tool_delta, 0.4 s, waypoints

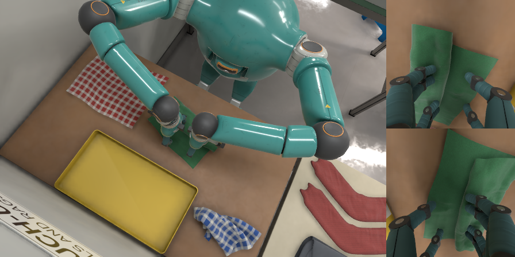R -11 839 265, 9 100 4, 45 -8 89, 55, tips 0 -36 145, 12 36 147, -12 36 147. L 68 843 232, -2 100 8, -46 6 -89, 55, tips 0 36 145, 12 -35 146, -12 -36 146. Base. Camera 1669, 6 95 32, 100 -7 0

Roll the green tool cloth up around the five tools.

R500496500500500500500t500500500i500500500m500500501 L500505501500500500499t500500500i500500500m500503500 B500500500
